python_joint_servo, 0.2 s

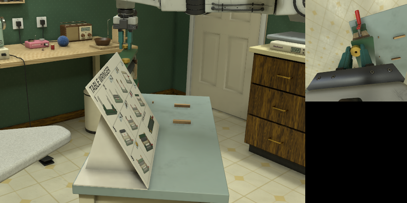R joints -26 86 71 27 -71 -94 -113, 1010 103 226, 0 1 -100, -92 -40 0, 25. Torso joints 449. Base. Camera 76 1376 517, 50 -80 -32, -84 -53 2
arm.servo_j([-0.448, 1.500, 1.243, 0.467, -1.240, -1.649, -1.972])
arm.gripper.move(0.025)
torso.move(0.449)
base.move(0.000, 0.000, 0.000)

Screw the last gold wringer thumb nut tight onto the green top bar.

arm.servo_j([-0.442, 1.498, 1.231, 0.459, -1.225, -1.655, -1.490])
arm.gripper.move(0.000)
